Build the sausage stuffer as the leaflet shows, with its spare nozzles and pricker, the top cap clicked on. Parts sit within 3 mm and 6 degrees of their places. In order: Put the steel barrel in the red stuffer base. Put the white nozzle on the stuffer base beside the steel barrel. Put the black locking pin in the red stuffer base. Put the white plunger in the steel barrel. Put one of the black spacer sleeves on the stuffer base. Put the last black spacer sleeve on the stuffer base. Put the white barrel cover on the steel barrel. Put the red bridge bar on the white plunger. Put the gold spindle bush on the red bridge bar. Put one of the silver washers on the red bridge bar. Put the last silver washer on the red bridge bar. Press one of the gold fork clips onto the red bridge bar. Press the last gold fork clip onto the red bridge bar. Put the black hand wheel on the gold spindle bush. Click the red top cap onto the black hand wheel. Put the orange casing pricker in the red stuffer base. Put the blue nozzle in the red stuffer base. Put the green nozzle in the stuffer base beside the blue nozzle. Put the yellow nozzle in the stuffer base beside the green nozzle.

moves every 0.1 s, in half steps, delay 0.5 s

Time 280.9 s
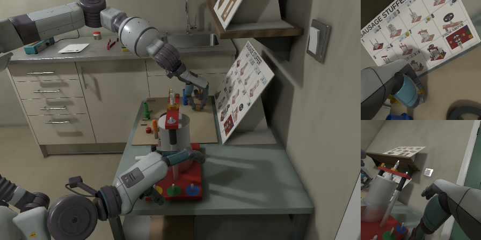C530 R490611370555567549564428526119t521486652i530630654m506630654e347579279 L508633511500600501400500493002t521459653i524426655m509446583e395538574

L439438416500540500500m500499499e487472506
L437442416500540500500e492472500
L440440418498538501500e493468498
L441438415498538501500e496470495
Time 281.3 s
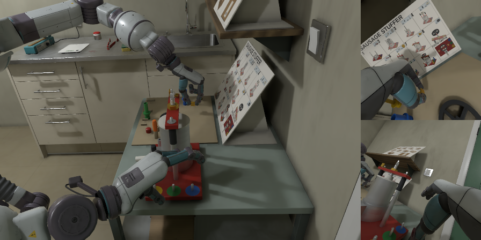C530 R490611370555567549564428527119t521486652i530630654m506630654e347580279 L500623500501600502400501510002t521459653i524426655m509446580e392533576

L443438413498538501500e502476491
L442442411498540501500e506476486
L446442412498538501500e512474478
L449442407499538502500e520474469
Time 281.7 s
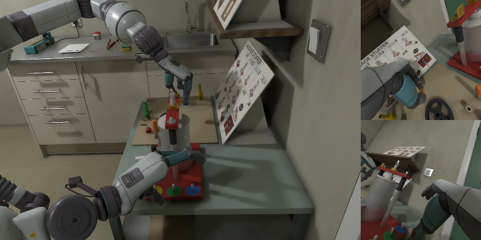C530 R490611370555567549564428526119t521486652i530630654m506630654e347579279 L488610483503600502407502537003t521459653i524426655m509444579e390527576

L456444402499540502500e528478460
L471448396501540502500e539484449
L484454392501540502500e549492435
L499460385501540502500e558498422
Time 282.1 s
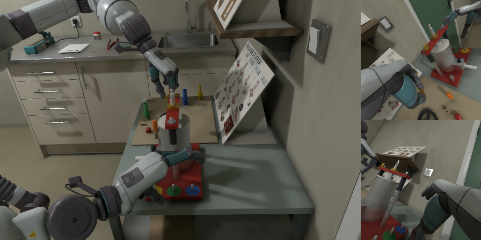C530 R490611370555567549564428526119t521486652i530630654m506630654e347579279 L476598466504600500420503560003t521459653i524426655m509444579e391521574

L511466384499540502500e563508412
L520472385499540502500e565516403
L526476386501538502500e563524398
L529478387500538500500e561530390
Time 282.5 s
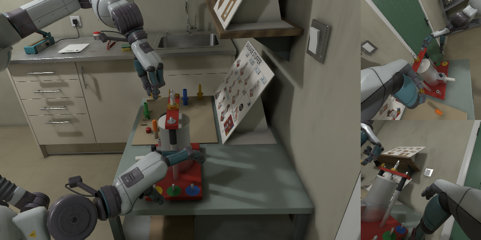C530 R490611370555567549564428527119t521486652i530630654m506630654e347580279 L468587446503600500440502580003t521459653i524426655m509444579e398517563

L532480390500536500500e554530388
L527488410500530500500e542526402
L522494433500520500500e528520425
L511512466499510498500e515516460
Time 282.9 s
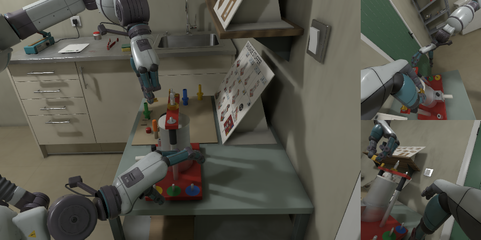C530 R490611370555567549564428527119t521486652i530630654m506630654e347580279 L471580422502600500465501594003t521459653i524426655m509444579e411520544

L503524489499504498500e507514488
L501518502e502510501
Le501504502
hold
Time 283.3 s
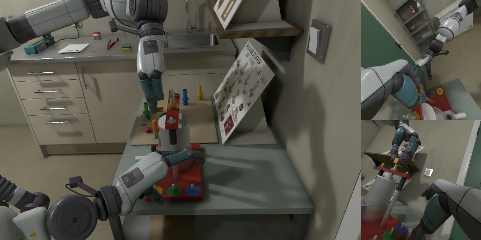C530 R490611369555567549564428526119t521486652i530630654m506630654e347579279 L477576402501600500487500599003t521459653i524426655m509444579e420525523

hold
hold
L500500500
hold
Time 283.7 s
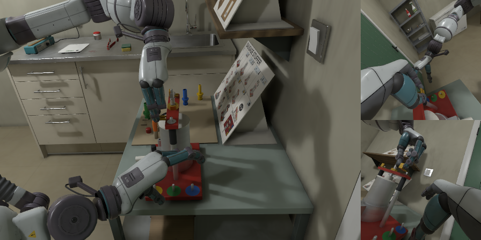C530 R490611370555567549564428527119t521486652i530630654m506630654e347579279 L478579399502600500490500600003t521459653i524426655m509444579e421527522

hold
L504504499496500499500t502487497
L506510500493502498500
L511512503
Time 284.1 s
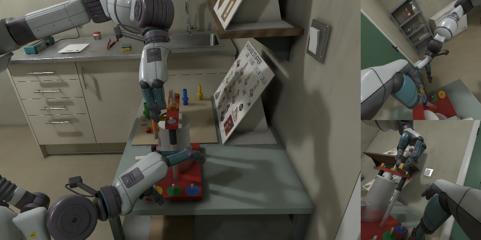C530 R490611370555567549564428526119t521486652i530630654m506630654e347580278 L478580399502600500490500600003t521459653i524426655m509444579e421527522

L515508502498500499500
L518502499
L516500499
L510500499
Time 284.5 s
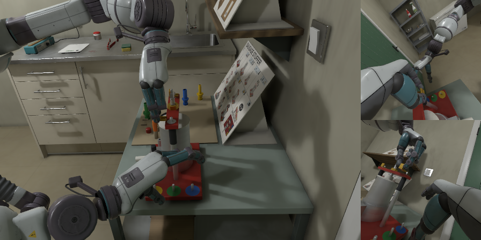C530 R490611370555567549564428526119t521486652i530630654m506630654e347580278 L479580399502600498490502600003t521459653i524426655m509444579e421529523

hold
hold
hold
hold
